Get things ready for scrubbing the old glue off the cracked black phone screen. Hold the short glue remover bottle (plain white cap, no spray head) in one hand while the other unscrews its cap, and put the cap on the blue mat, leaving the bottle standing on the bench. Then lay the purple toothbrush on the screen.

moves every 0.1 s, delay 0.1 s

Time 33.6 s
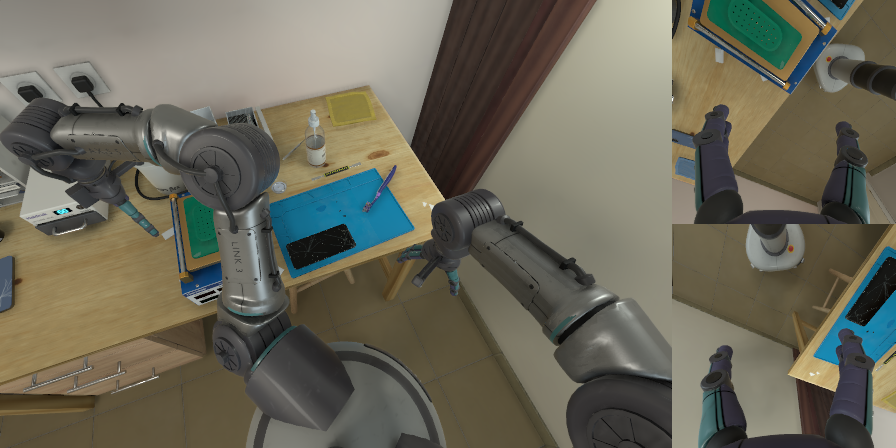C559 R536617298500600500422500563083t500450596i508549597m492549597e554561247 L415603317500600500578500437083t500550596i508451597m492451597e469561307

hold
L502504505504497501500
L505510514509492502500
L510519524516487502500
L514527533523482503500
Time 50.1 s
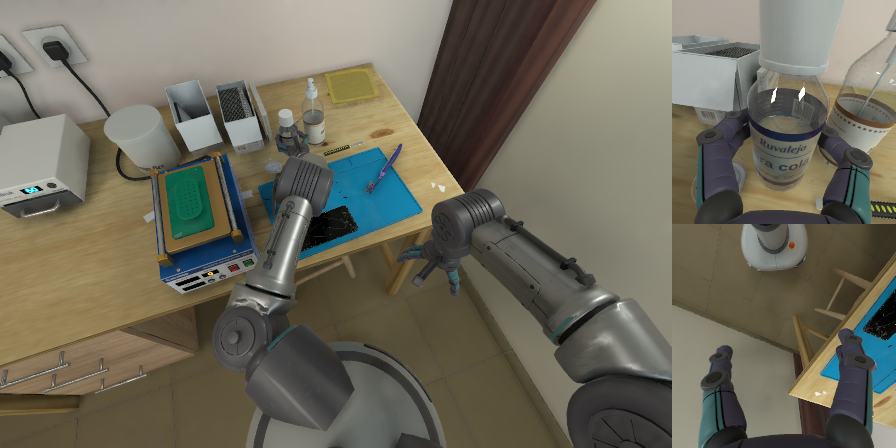C559 R536617298500600500422500563083t500450596i508549597m492549597e554561247 L465643406456514589590500544045t500529595i508473597m492472596e484598328

R500500500500502500500t500505500i500495500m500495500 L509499491
R501499501500507500500t500508500i500492500m500492500 L519497481
R503498503500522500500t500510500i500490500m500490500 L530495471500501500500
R505496504500538499500t500510500i500490500m500490500 L537494465500503500500e527479482
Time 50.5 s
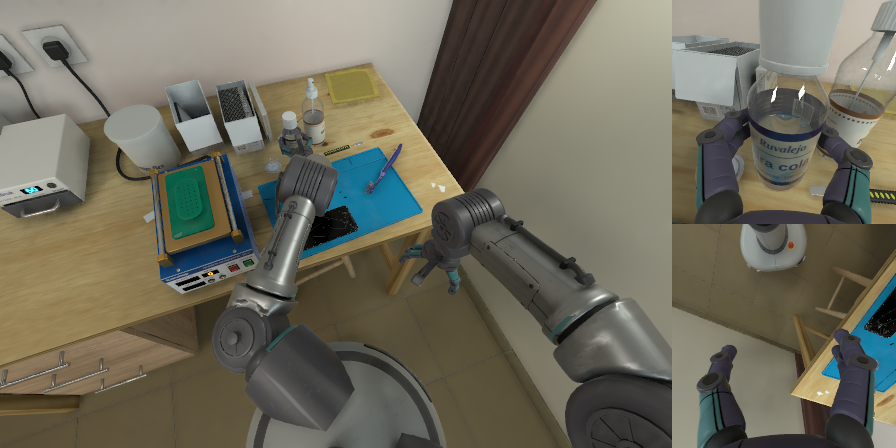C559 R537617298500600500425500566077t500455596i508544597m492544597e554561247 L469642403456514589590499544045t500529595i508473597m492472596e487595327

R505495504500547499500t500508500i500496500m500496500 L541493462500507500500
R506495504500550499500i500496500m500496500 L542493461500509499500
R506495503501551499500t500500501i500498500m500498500e494500501 L542493461499511499500
R507495503501552499500t500509501i500488500m500488500e501501501 L541493461499512499500
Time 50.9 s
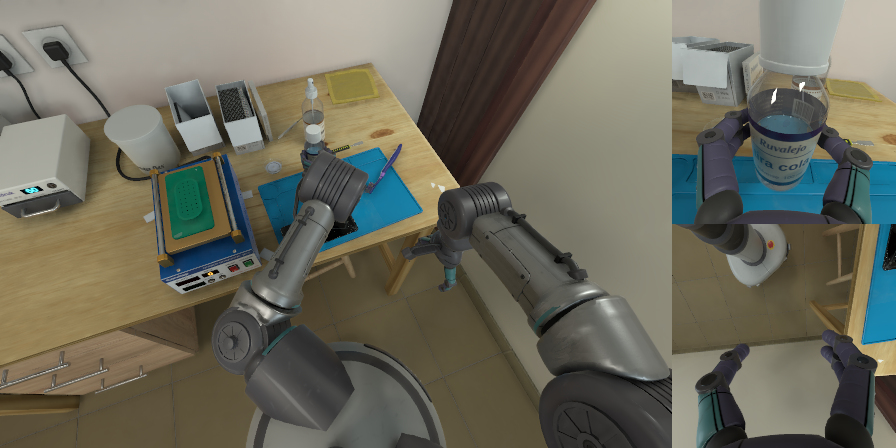C559 R539615300501600499478501598059t500465596i508536597m492536597e548560247 L486640387464514592593499536045t500529595i508473597m492472596e498586319

R507495504501552499500t500497500i500499500m500499500e502502503 L541493461500512499500
R506494506501552499500t500500499i500500499m500500499e500503505 L540494460500512499500
R506493508501552499500e499504506 L538495459500512499500
R506493510501553499500e498505508 L537496458500513499500e508489481
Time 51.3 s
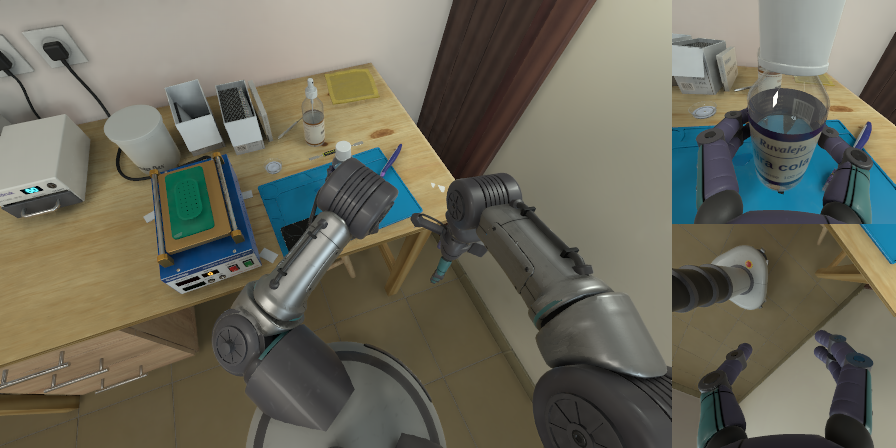C559 R542613302502600500551499586054t500466597i508531597m492531597e548561248 L503637371481515597598498520045t500529595i508473597m492472596e506579308

R506493512501553499500i500501500m500501500e499508511 L537496457500513499500e501490489
R505493513501552499500e500510512 L536497457499512499500e501493491
R505494515501551498500e499512514 L535498456500512499500e501497494
R505494516502551498500e498515516 L535498454500511498500e502501498
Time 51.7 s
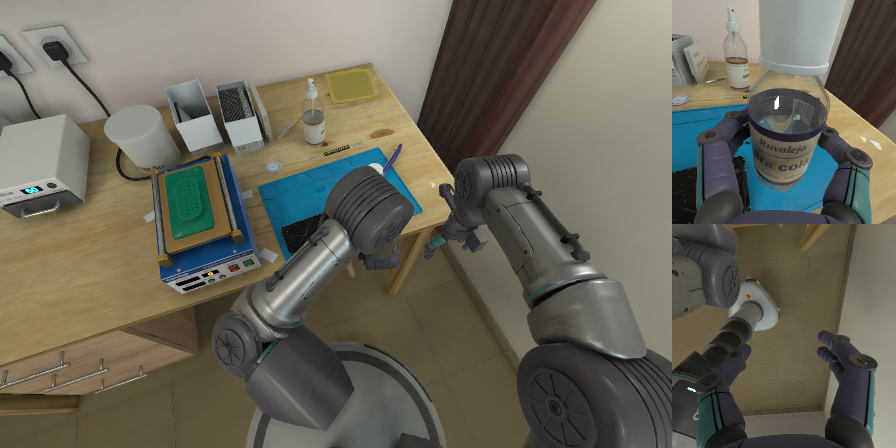C559 R544610307503600499597497526055t500467596i508533597m492533597e548564252 L520636352499515599600497501045t500529595i508473597m492472596e508576302

R505495517502550499500e499517517 L535498454500510498500e505504498
R505496516502549499500e498519518 L535498455500509499500e510506493
R504498514502548498500e497521518 L535498455500506500500e515508487
R504499513502545498500e496522517 L534498457500503500500e516512488
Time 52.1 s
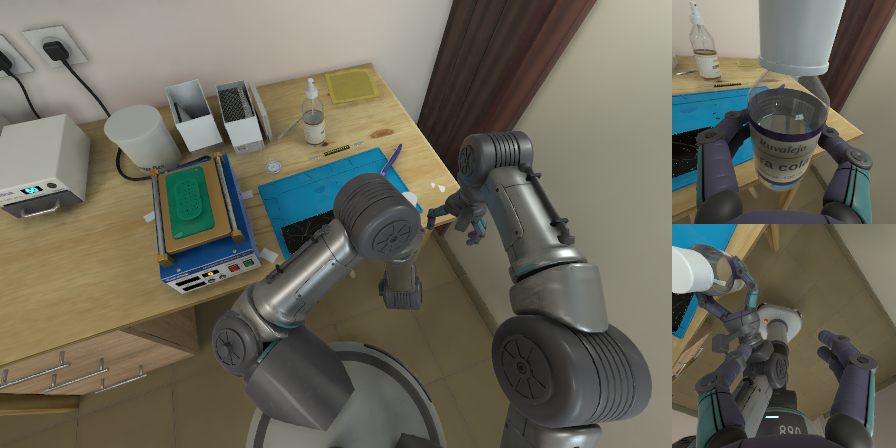C559 R546608314504600499589496455055t500467596i508533597m492533597e547571260 L535635333515515598599495486045t500529595i508473597m492472596e510577300

R503501509501538499500e498519514 L529498465e514512490
R502502506501529499500e501515509 L522498474
R501501503501516499500 L512499486
L504499495
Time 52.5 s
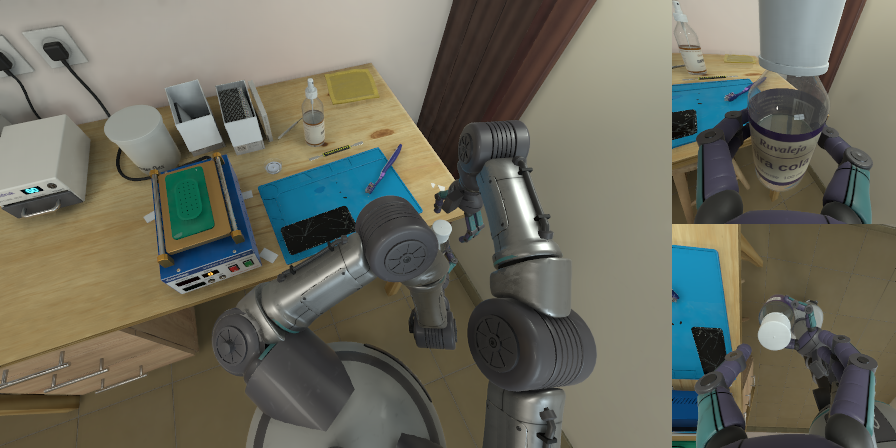C559 R547608318505600498552495414055t500467596i508533597m492533597e546579265 L547635318517515597599495484045t500529595i508473597m492472596e516581295

R500499500
hold
hold
R500509498502500500500t500502500i500498500m500498500 Lt500473493i500523495m500523495
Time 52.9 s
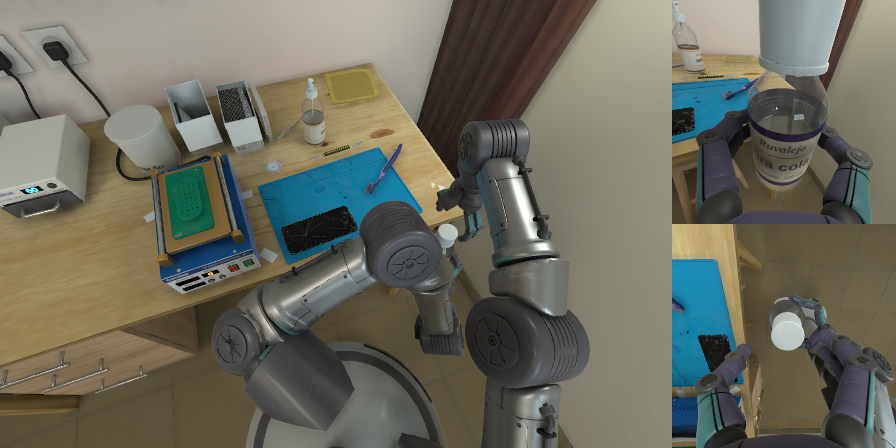C559 R548608319506600498547496412055t500467596i508533597m492533597e546580266 L548634317517515597599495484045t500529595i508473597m492472596e517582294

R500518496503500500500t500505500i500495500m500495500 Lt500470490i500525493m500526493
R500522495504500500500i500495500m500495500 Lt500469490i500526493
R500520497504499500500i500495500m500495500
R500512498i500495500m500495500
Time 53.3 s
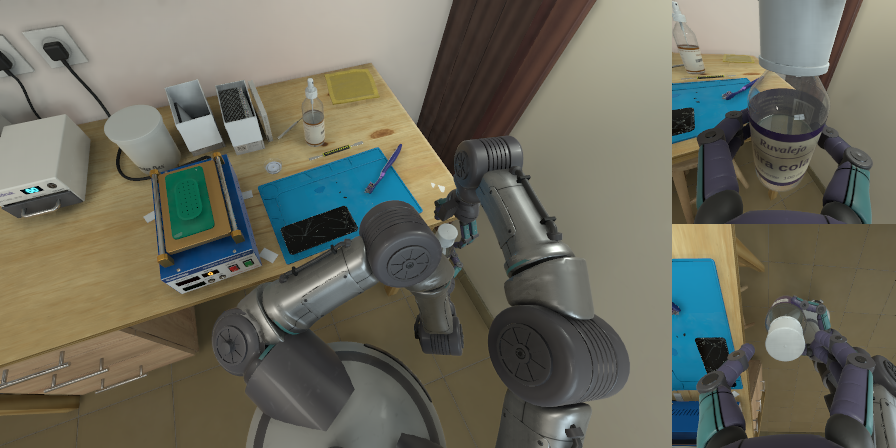C559 R548615318506600502547499412048t500470596i508529597m492529597e550574262 L548634317517515597598495484044t500529595i508474597m492473596e517581294

Rt500501500i500495500m500495500
Rt500502500i500495500m500495500
R500500500t500503500i500495500m500495500
Rt500504500i500495500m500495500
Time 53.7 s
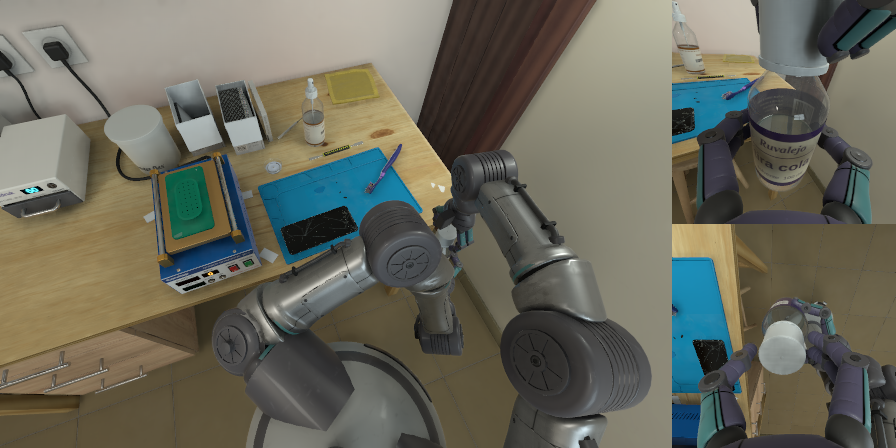C559 R548618317506600504548501412041t500472596i508524597m492524597e551573260 L548634317517515597598495484044t500529595i508474597m492473596e517581294

Rt500505500i500495500m500495500
Rt500505500i500495500m500495500
Rt500505500i500495500m500495500
Rt500502500i500499500m500499500
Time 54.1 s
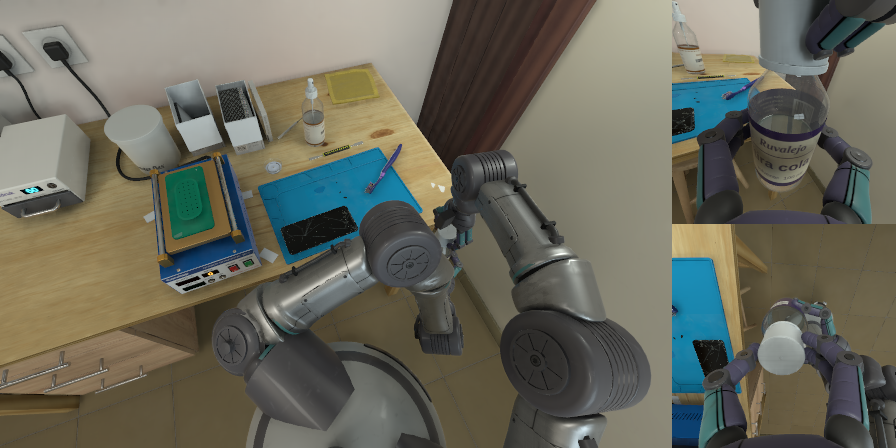C559 R548618317506600504548501412031t500476596i508519597m492519597e551573260 L548634317517515597598495484044t500529595i508473597m492473596e517581294

Rt500513496i500491497m500491497
Rt500524491i500483494m500483494
R500500500500499500500t500530485i500477490m500477490
R500499500499490499500 L500500500500503500500
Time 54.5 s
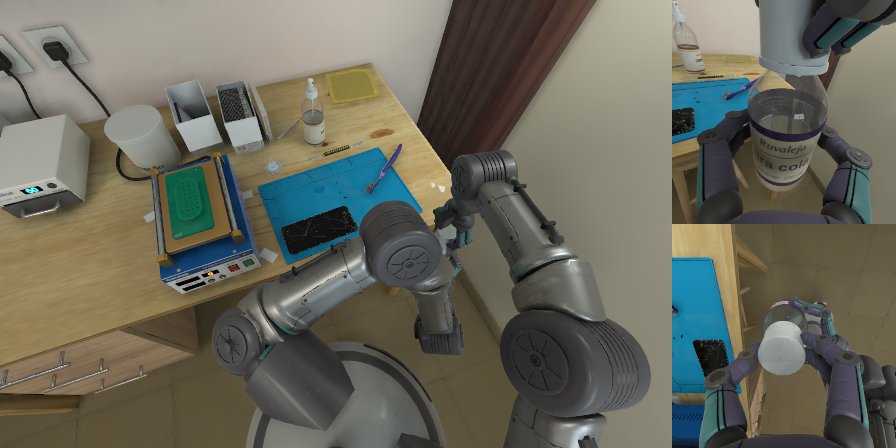C559 R548618317506600504548501412028t500479596i508518597m492518596e551573260 L548634317517515597598495484044t500529595i508474597m492473596e517581294

R500499500499479499500t500529485i500476490m500476490 L499500500500506500500
R500499500498467499500 L499500500500510500500
R500499500498457498500t500528486 L499500500501513500500
R500499500497449498500e509505501 L499500500501514500500
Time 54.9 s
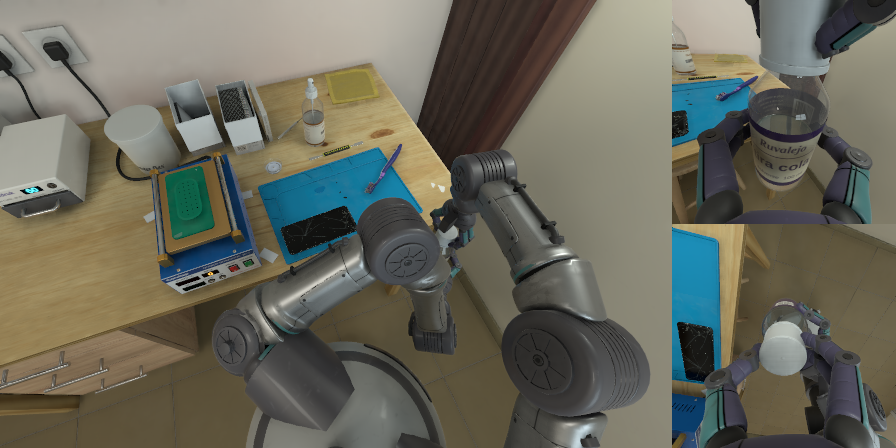C559 R548618317506600503571498429026t500480596i508518596m492517596e552573261 L548634317525515596597495475044t500529595i508474597m492473596e516580295

R500499500497445498500 L499500500501515501500e493496508
R500498500497444498500 L499500501501516501500e491498513
R500499500497444498500 L498500501501516501500
R500499499497444498500 L498499500501516500500
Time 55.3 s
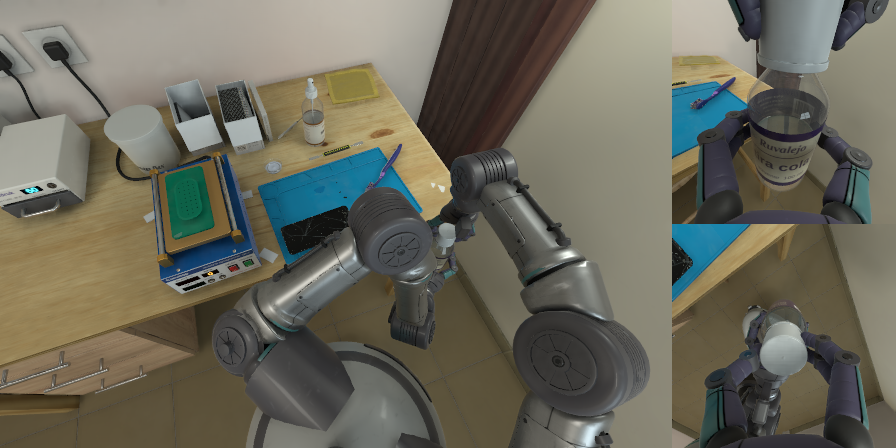C559 R548617317506600504600494499026t500480595i508518597m492518597e555575261 L548634317545514588589496455044t500529595i508474597m492473596e513578298

R500498499497444498500 L499499500501516501500
R500499500497443497500 L499500500501516501500
R500499500497443497500 L498500500501515501500
R500499500496444498500e506507502 L498500500501515500500
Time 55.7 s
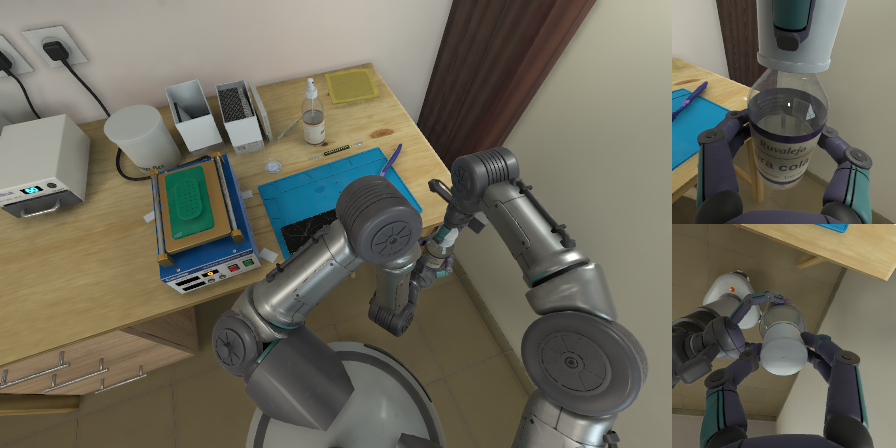C559 R548617317506600504568493573026t500480595i508518597m492517597e557577261 L548634317565513575576497435044t500529595i508474597m492473596e510576300

R500499500497444498500 L499500500501516500500
R500499500497444498500 L499500501501516501500
R500499500497443498500 L499499501501516501500
R500499500497443498500 L499499501501516500500
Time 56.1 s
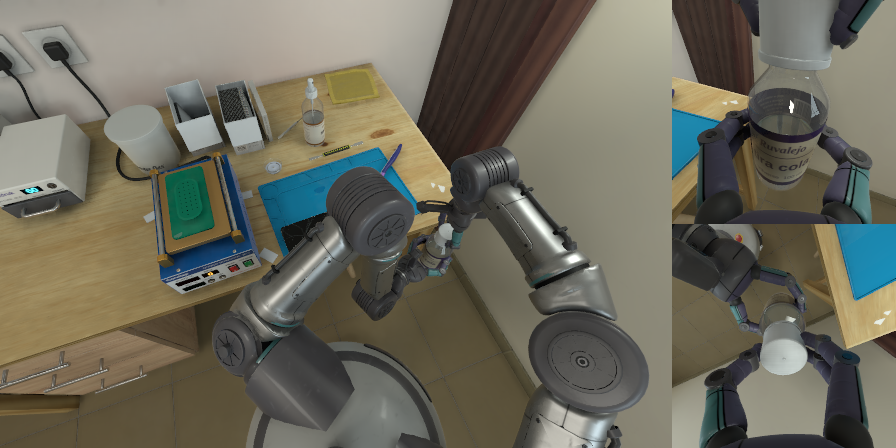C559 R548617317506600504503496600026t500480595i508518597m492517597e559579262 L548635317578513561561499421044t500529595i508474597m492473596e507575302

R500499500497444498500e504506502 L499500501501516500500
R500499500497444498500 L500500501501516500500
R500499500497443498500 L500499501501516501500
R500499499497443498500 L499499500501516501500
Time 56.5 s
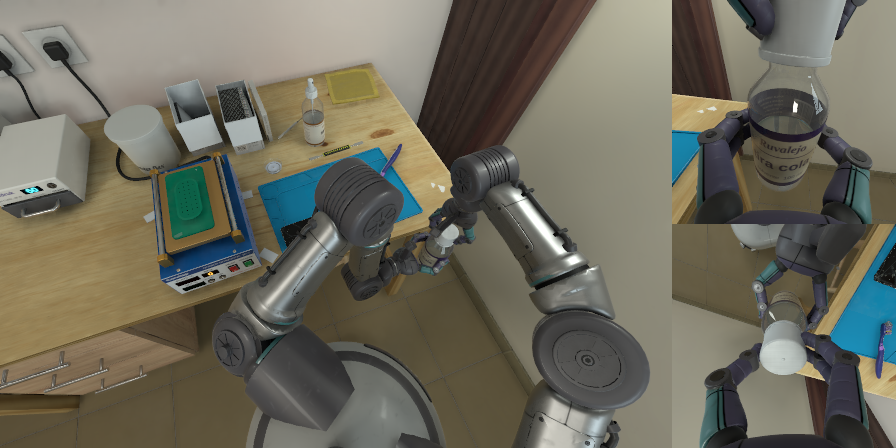C559 R548617317506600503422502563026t500480595i508518597m492518597e560581263 L548635318591513538539501408044t500529595i508474597m492473596e504574304

R500499499497444497500e503505502 L499499500501516500500
R500499500497444497500 L500500501501516500500
R500499500497444498500i500475489m500475489 L500500501502516501500
R499498500496443498500 L499499501502516501500e498501503
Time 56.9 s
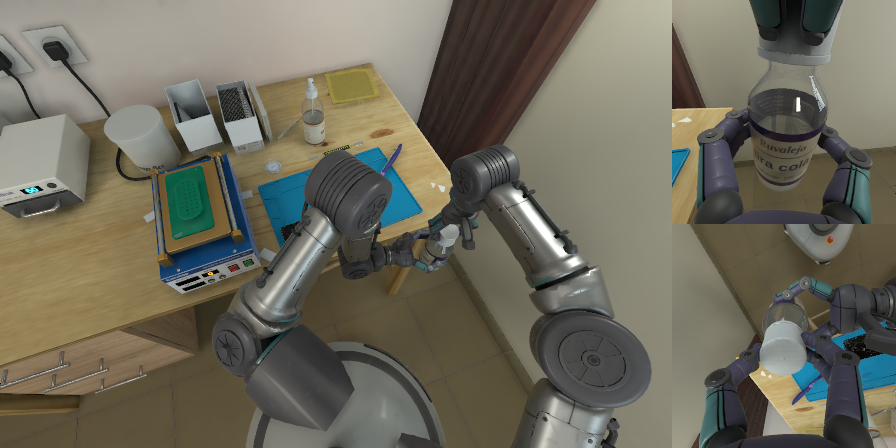C559 R548617317506600504401506485026t500480595i508518597m492518597e562583263 L548634318598513516516502401044t500529595i508474597m492473596e501573307

R499497500497443498500 L499499500501516500500
R499496500497443498500 L500499500501516500500
R500495499497444498500e501503501 L500500501501515501500
R500496499497448498500e500504502 L500500501501514501500
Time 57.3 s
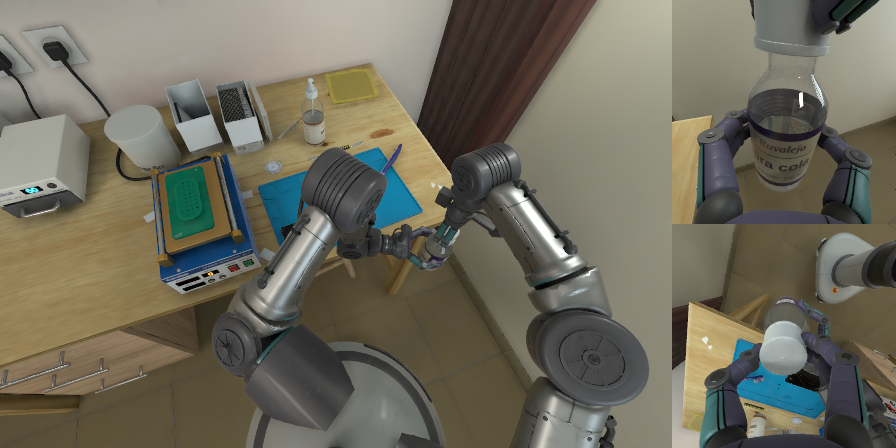C559 R548616317506600504444506417026t500480595i508518597m492518597e562583263 L548634318599513493493504400044t500529595i508473597m492473596e500574309

R500497499497455498500e500503501 L500500501501513501500
R499498500499473499500 L500499500501508500500
R500499500500490499500
R500500500500498500500
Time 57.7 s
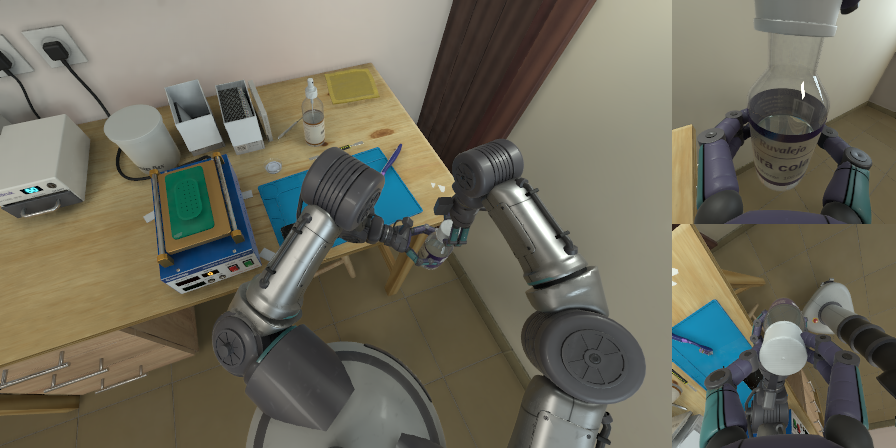C559 R548614317506600504502504400026t500480595i508518597m492518597e562584264 L548634318596515476475505403044t500529595i508473597m492473596e500576310

hold
hold
hold
hold
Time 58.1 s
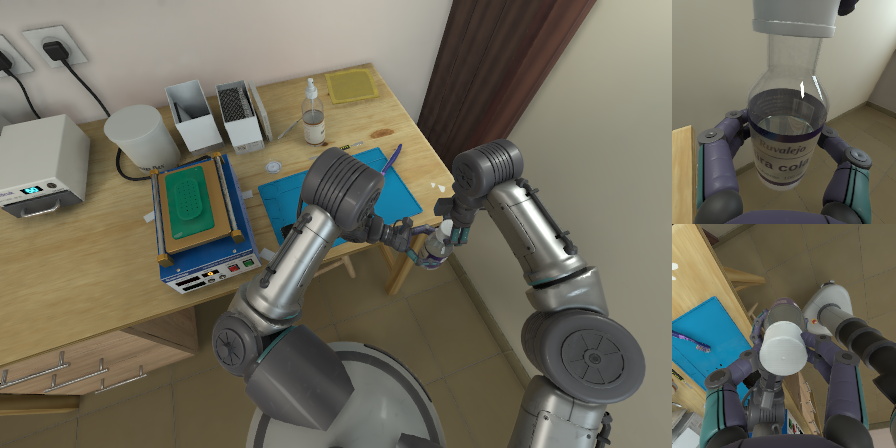C559 R548614317506600504504504400026t500480595i508518597m492518597e562584264 L548634318596515476475505403044t500528595i508473597m492473596e500576310

hold
L500499499
hold
hold
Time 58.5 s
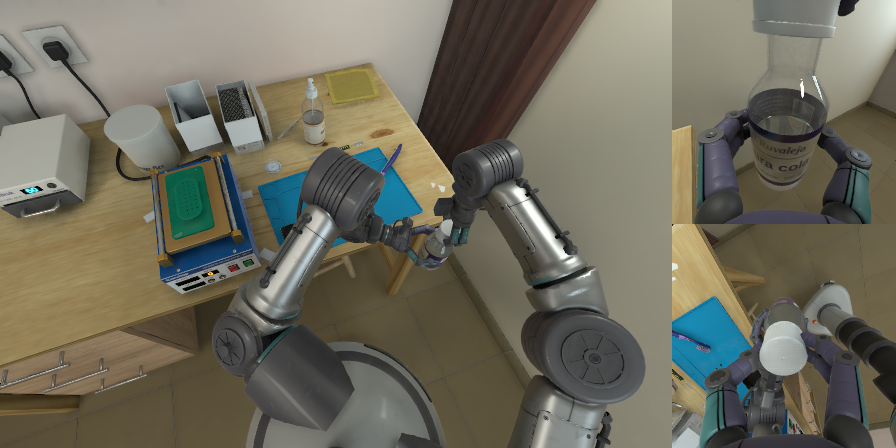C559 R548614317506600504504504400026t500480595i508518597m492518597e562584264 L548634318596515476475505403044t500528595i508473597m492473596e500576310

hold
R500501500t500515496i500486496m500486496
R500502500t500501500i500499500m500499500
R500503500t500499500i500501500m500501500
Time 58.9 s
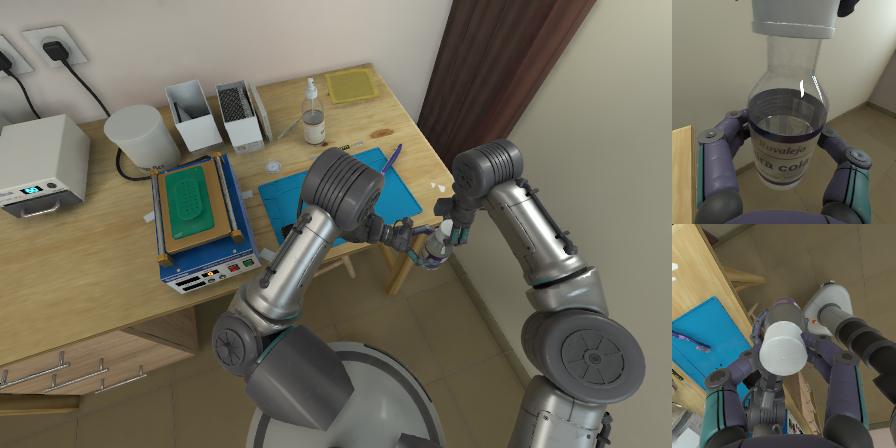C559 R548614317506600504504504400027t500480595i508518597m492518597e562584264 L548634318596515476475505403044t500528595i508473597m492473596e500576310

R501504500
R501504500t500500499i500500499m500500499
R500503500500502501500t500499500
R500502500501509509500t500495500i500504500m500504500
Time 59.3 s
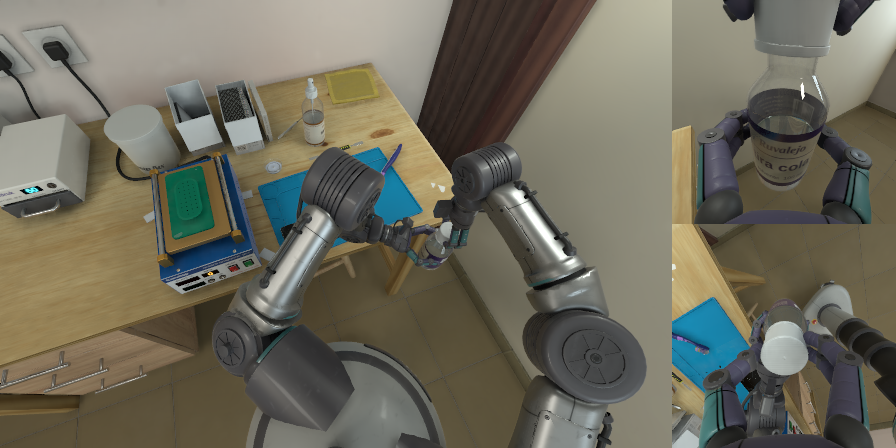C559 R548616317506600504504503400031t500478596i508521597m492520597e562585264 L548634318596515476475505403044t500528595i508473597m492473596e500576310

R501501499502517518500t500492500i500509500m500509500
R503500499505522524500i500509500m500510500
R503500499508524527500t500497501i500505500m500505500
R502501498510525528500i500501500m500501500
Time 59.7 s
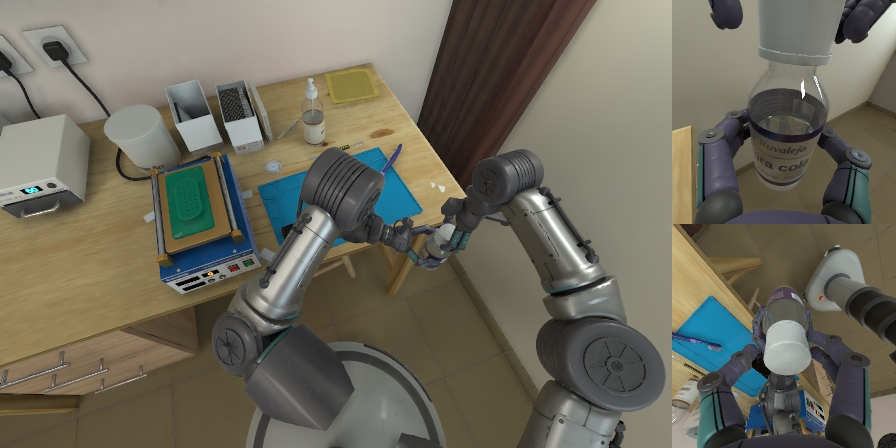C559 R548617317485598508482505402045t500471596i508528597m492528597e569587262 L548634318596515476475505403044t500529595i508474597m492473596e500576310

R502501497512524527500e539520474
R501501497513522524500i500499500m500499500
R501501498512519519500
R500501498508511511500
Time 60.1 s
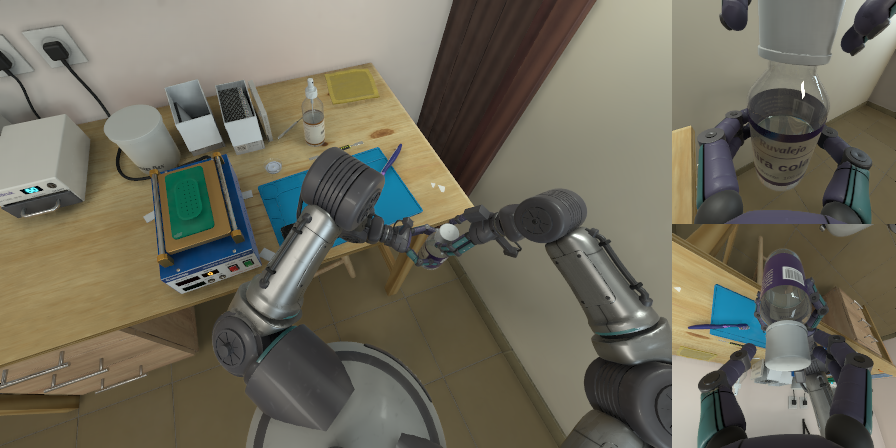C559 R549617317456583534447507415047t500471597i508529597m492529597e585594251 L548634318596515476475505403044t500529595i508474597m492473596e500576310

R500500499503504504500
hold
hold
Ri500498500m500498500
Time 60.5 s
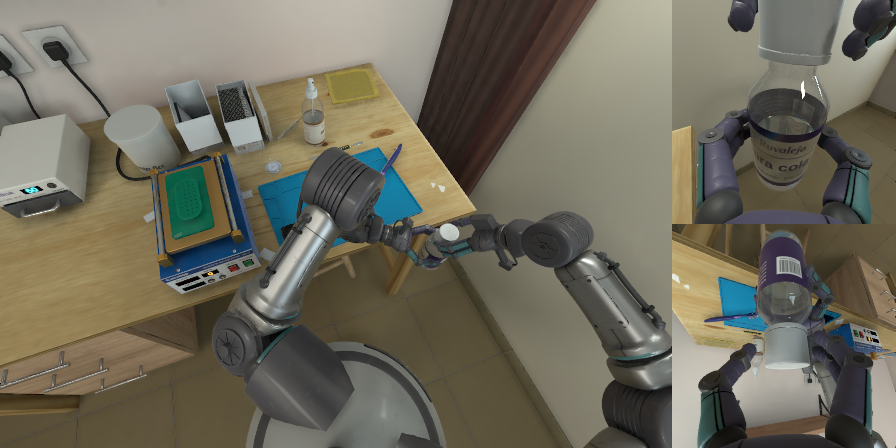C559 R549617317452576544438506422047t500471597i508529597m492529597e589597247 L548634318596515476475505403044t500529595i508474597m492473596e500576310

Rt500504500i500495500m500495500
Rt500507500i500492500m500492500
Rt500510500i500489500m500490500
Rt500511500i500490500m500489500
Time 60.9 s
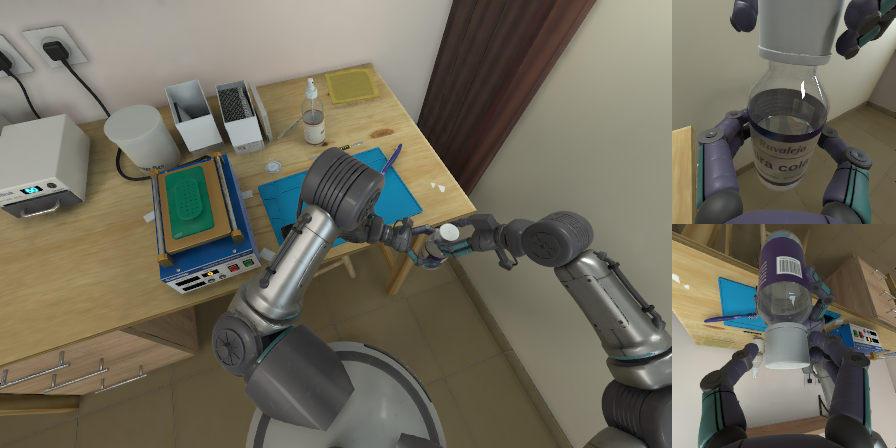C559 R549617317452576544438506422039t500474597i508525597m492525597e589597247 L548634318596515476475505403044t500529595i508474597m492473596e500576310

Rt500505498i500497499m500497499
Rt500511495i500491497m500493497
Rt500519491i500484494m500486494
R500500500500499500500t500520492i500482495m500484495
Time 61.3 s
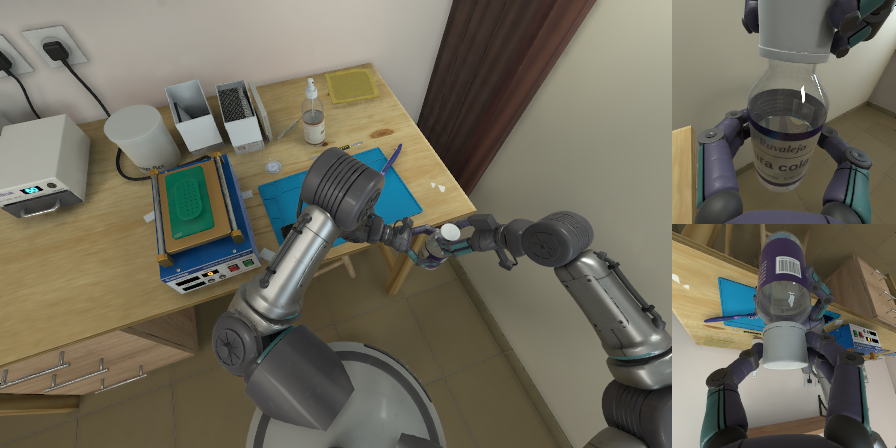C559 R549617317452576544438506422030t500480596i508521597m492520597e589597247 L548634318596515476475505403044t500528595i508473597m492473596e500576310

R500499501500492500500t500522491i500479494m500482494
R500499501500483499500
R500498501499474499500
R500496502498469499500i500479493
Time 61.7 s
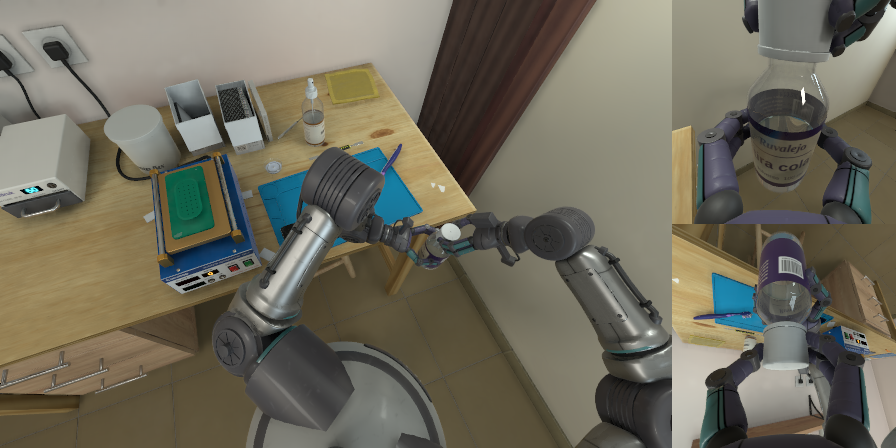C559 R549617317449576540444506417028t500481595i508521596m492519596e587598249 L548634318596515476475505403044t500528595i508473597m492473596e500575310

R500494502498468499500
R500493501499472499500
R500494500500482499500t500519492i500476491m500484494
Rt500515495i500478493m500490497
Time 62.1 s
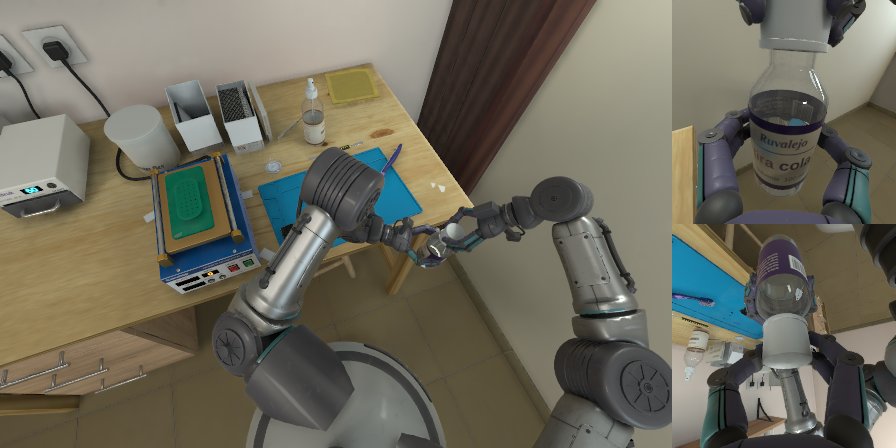C559 R549616317438578511488504401024t500484595i508522597m492516596e578597259 L548634318596515477476505403044t500528595i508473597m492473596e500575310

Rt500511496i500481494m500493498
hold
Rt500512496
R500496500i500482494
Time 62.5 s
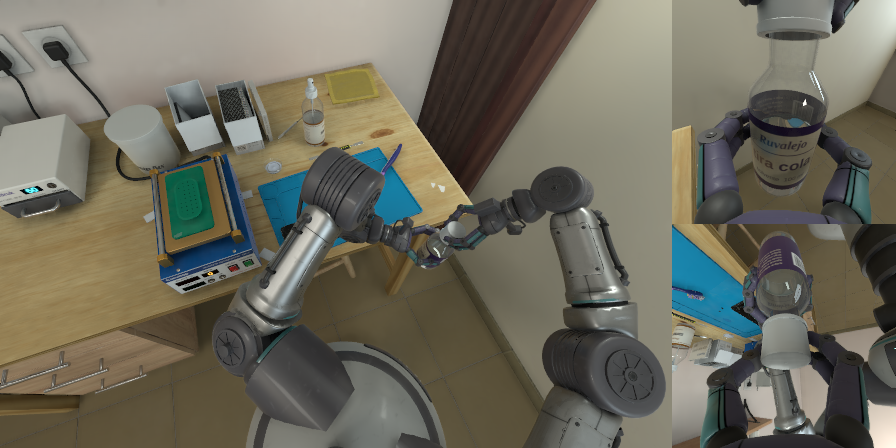C559 R549615317438578507494504400025t500483595i508521597m492516596e576597261 L548634318596515476476505403044t500528595i508473597m492473596e500576310

R500492499
R499487499
R499484499
R498486500
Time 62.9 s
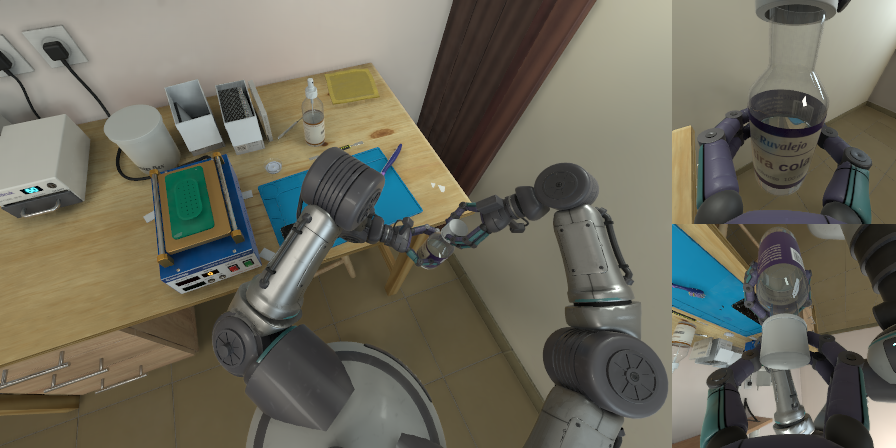C559 R549612317438578507494504400025t500482595i508521597m492516596e575595261 L548634318596515476475505403044t500528595i508474597m492473596e500576310

R499489499
hold
hold
R499499500
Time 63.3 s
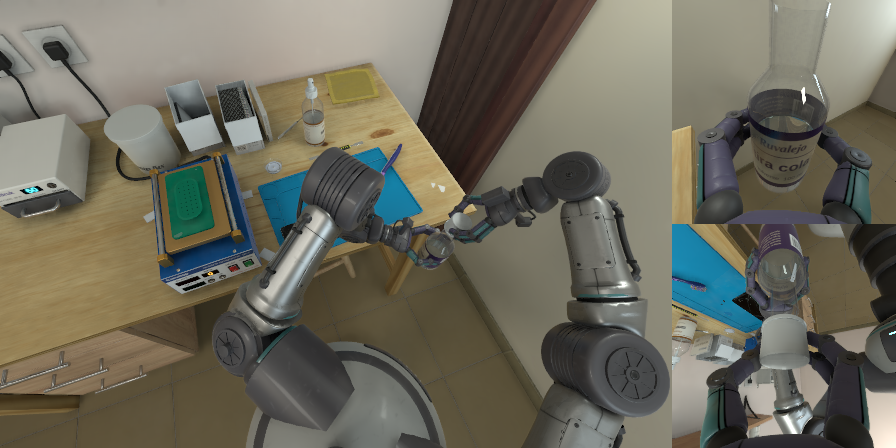C559 R548608317438578507494504400025t500482595i508521597m492515596e573592261 L548634318596515476475505403044t500528595i508474597m492473596e500576310

hold
hold
L492501507500497500500
R500498501500501500500 L484502516499493500500
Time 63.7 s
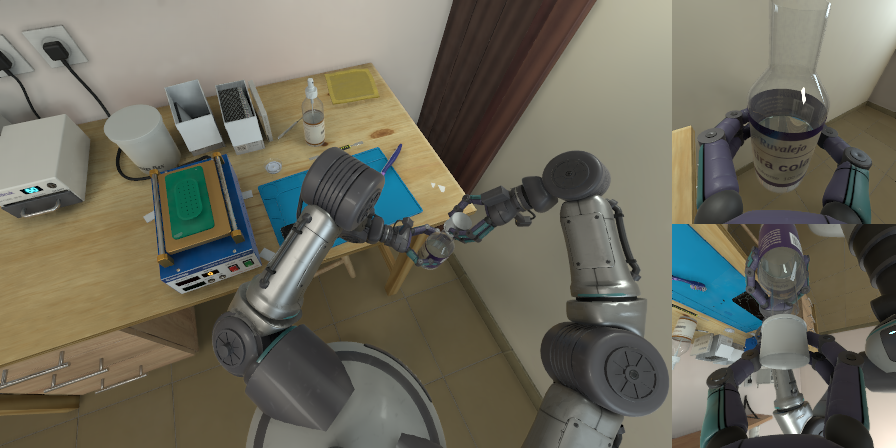C559 R548607317438578507494504400025t500482595i508521597m492515596e573592261 L548634318596515476475505403044t500528595i508474597m492473596e500576310

R499495504500505500500 L475504526499488500500
R498492507500508500500 L468505533499484500500
R496494509500511500500 L464504536498481500500
R493498511500512500500 L464504537498481500500
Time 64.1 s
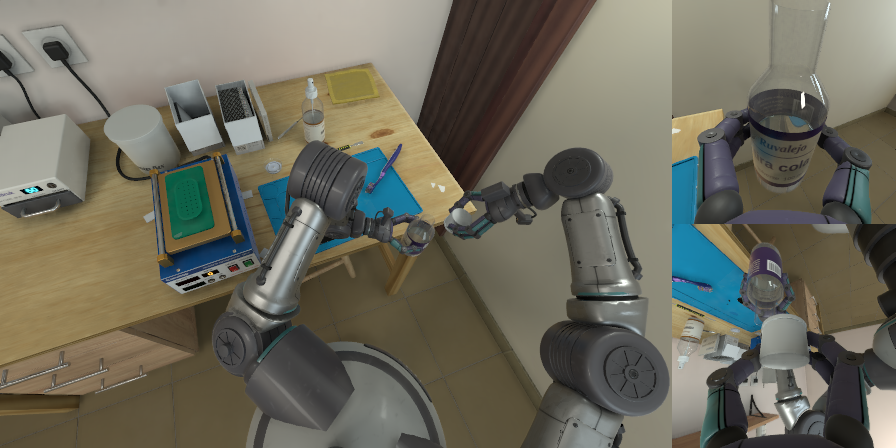C559 R548606319438578511488504401025t500482595i508521597m492515596e571591262 L538636328599515492491504400044t500528595i508474597m492473596e494576315

R492503512501513501500 L464504537499480500500e481504511
R491506514501514501500m500494499 L464503537499480500500e483503509
R489510515501515501500e503508501 L464502536499479500500i500526492m500526492
R487513515500516501500 L464502536499479501500
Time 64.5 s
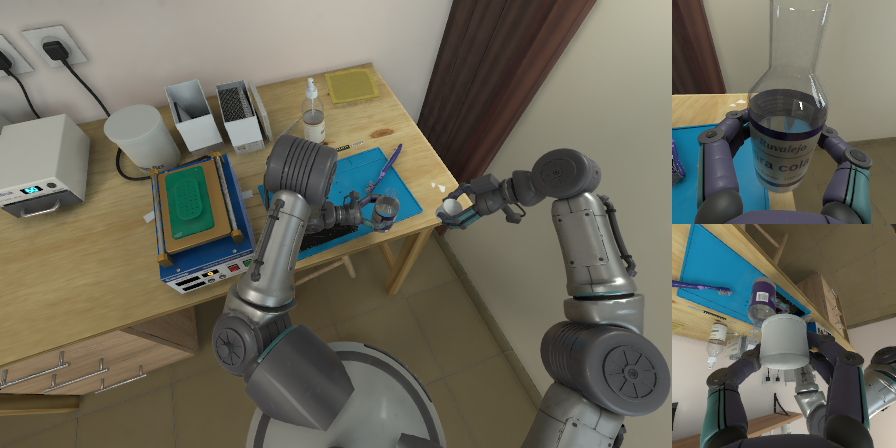C559 R545606324441577523469505405025t500482595i508521597m492515596e572591262 L523637344597515520520502402044t500528595i508474597m492473596e485578320

R487517516500516501500 L464503535498478501500
R487520517501517500500 L464502535498478500500
R485523518501517501500 L463502535499478500500
R484525518501517501500 L464502535499478500500
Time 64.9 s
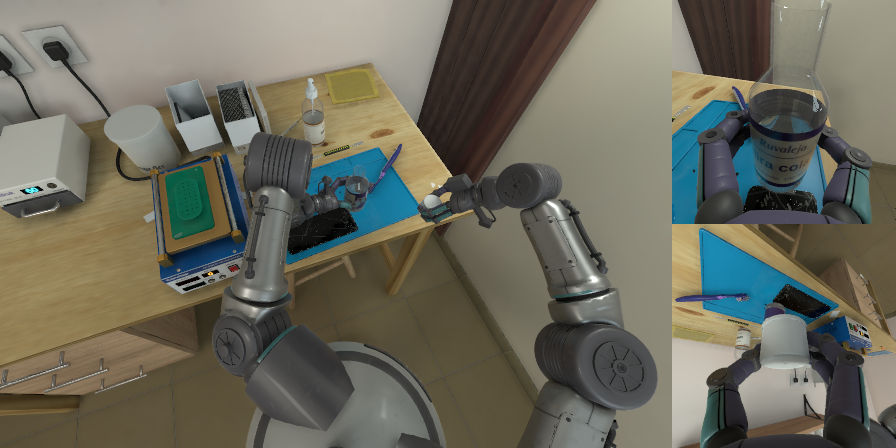C559 R539614331447577537448505415025t500482595i508521597m492515596e572594263 L507639360586516549550500413044t500529595i508474597m492473596e477579323

R484528518501517502500 L464503535499477501500
R484530518501518502500 L464503535499477501500
R483533518501518502500 L463503535499477501500e494507504
R483535518501517502500 L464504535499477501500
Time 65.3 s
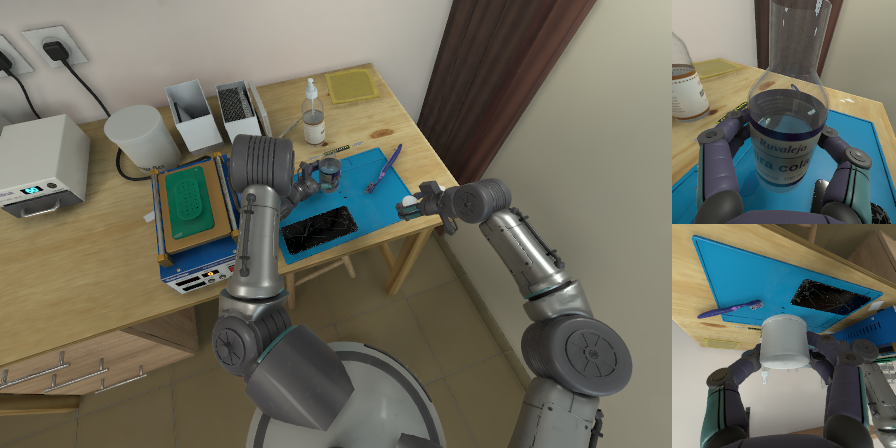C559 R532625339457575550428504431025t500482595i508521597m492515596e569598265 L491640375565518574575499434044t500529595i508474597m492473596e471581324

R483537518501517502500e480515511 L465505535500477501500
R484539517501517502500e477518512 L465507535500476500500
R484542516501515502500e474521510 L467510536499477500500
R486542514501512502500e472524510 L470513535499481501500
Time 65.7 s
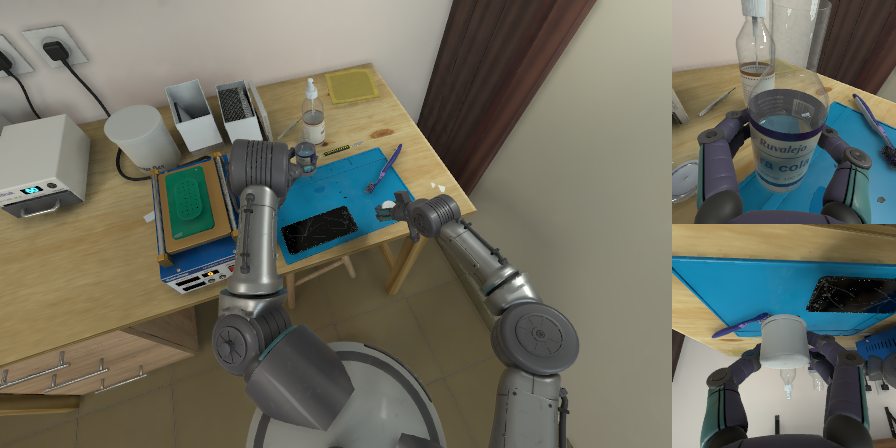C559 R525641347468573561413503451025t500482595i508521597m492515596e561604270 L475643391536519591593499464044t500529595i508474597m492473596e469586327

R490536510500507501500e476524506 L479515528500489501500e499515503
R495527506e483523503 L487515520e495524507
R498517502e492518499 L493512513500499500500
R499510500e497514499 L497510508
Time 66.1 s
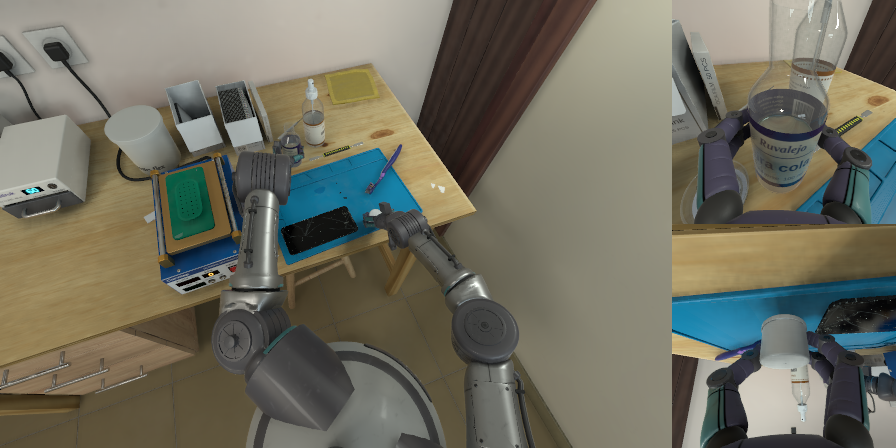C559 R521657352474572564408502461025t500482595i508521597m492515596e551614273 L465649403519520596598500481044t500529595i508474597m492473596e468596330

R500504500 L500504504
hold
hold
hold
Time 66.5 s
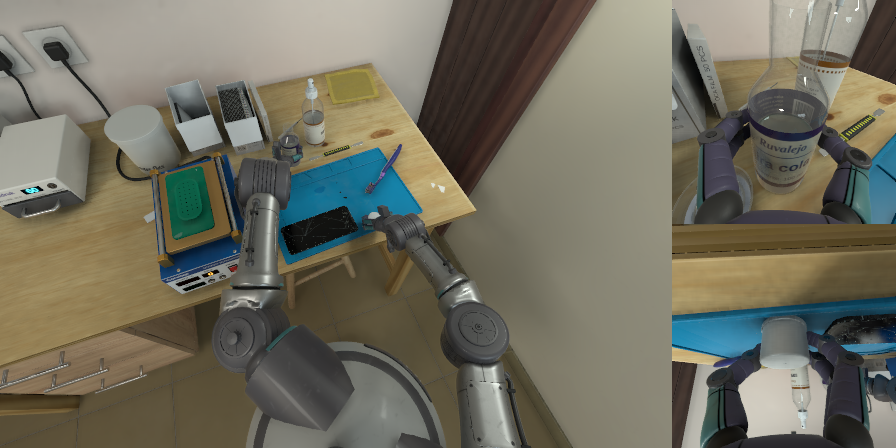C559 R521659352474572564408502461025t500482595i508521597m492515596e549618273 L465652405518520596598500481044t500528595i508474597m492473596e467600331

Rt500510498i500486496m500495499 L500500500500499500500t500476495i500520495m500520495
R500499500500499500500t500503499i500495499m500498499 Lt500492499i500507499m500507499
Rt500500499i500501500m500501500 L501500500500499500500t500501500i500500501m500499500
Rt500500499 Li500499500
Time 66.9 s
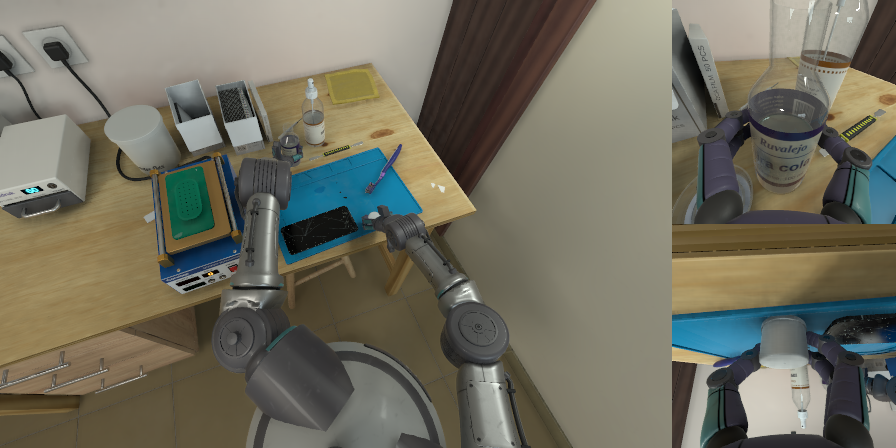C559 R521659352474572564408502461026t500481596i508521597m492516596e549618273 L465652405517520596598500482045t500529596i508473597m492473596e467599331

Ri500501500m500501500 L500500500
Rt500499500i500501500m500501500 Lt500499500i500500499m500501500
Rt500497500i500503500m500503500 Lt500502500i500498500m500498500
R501497499t500493501i500506500m500509500 L500498496t500506500i500493500m500494500
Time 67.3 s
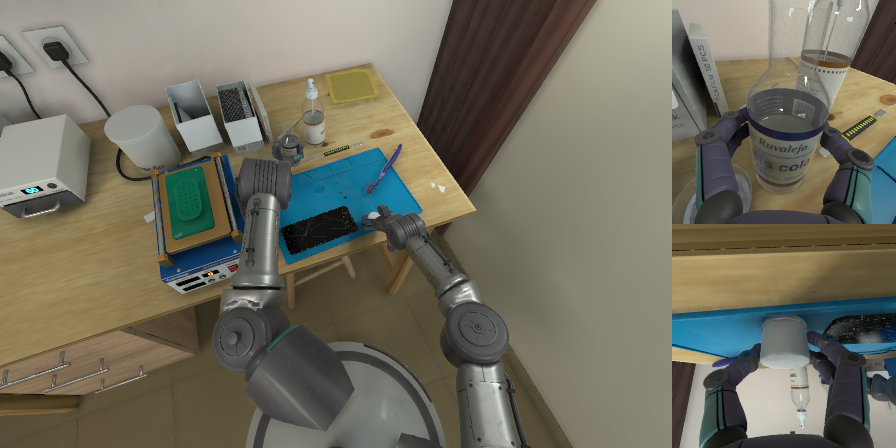C559 R521659352474572564408502460029t500480595i508523597m492518596e549618273 L465652405517520597599500483049t500532595i508471597m492470596e468599331

R502484494t500490501i500509500m500512500 L497489479500502504500t500510500i500490500m500490500
R503472489500501500500t500491501m500511500 L495479462500505511500t500510500i500489500m500489500
R504472486i500504500 L499477465500509523500
R503480487i500501500 L504481479499510531500m500496500
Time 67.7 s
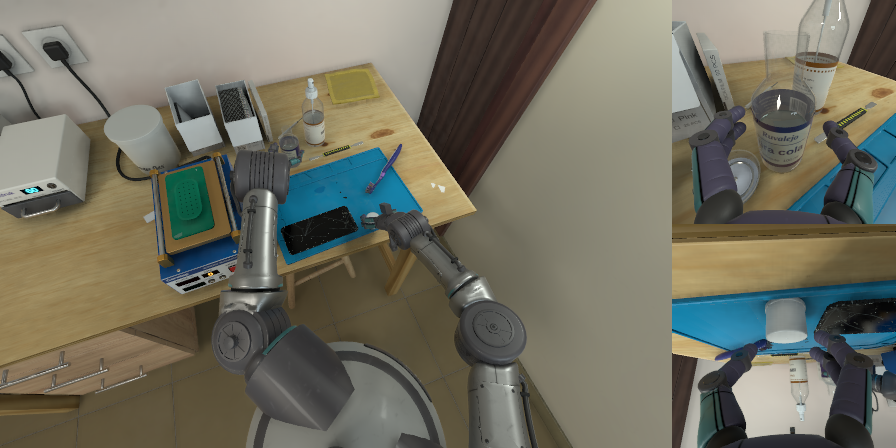C559 R522653350474572564408502461047t500471596i508531597m492528597e555612272 L464647397519521596598507479067t500540596i508462597m492461597e468591329

L504491493499506520500
L501497499500502506500
R501494491 L506495496500506516500e518497496
R503486479e521485490 L515489490500514534500e536492489
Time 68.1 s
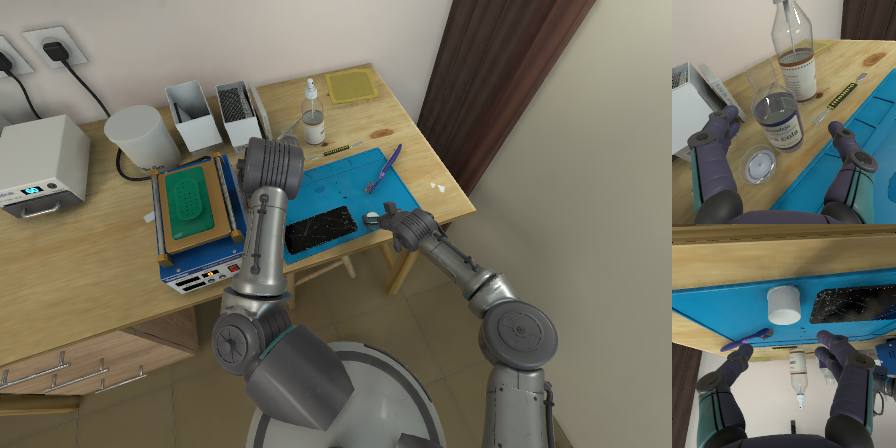C559 R522648347474572564408502461052t500468596i508532597m492531596e559607271 L465643392521528594590533470074t500543596i508458597m492457597e473585326

R505482470e527480486 L524486487500520544500e544493484
R504483467e525479484 L527488488501522546500
R503485467e523481483 L530492491501524545500
R503487468 L533495493501525543500
